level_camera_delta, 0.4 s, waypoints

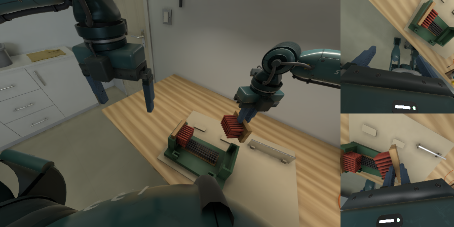R 259 321 302, 0 100 1, 100 0 4, 15. L -104 185 229, 0 100 0, 97 0 -25, 110. Base. Camera 1322, 0 70 72, 100 0 0

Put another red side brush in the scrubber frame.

R466491430500559500485 B500500500
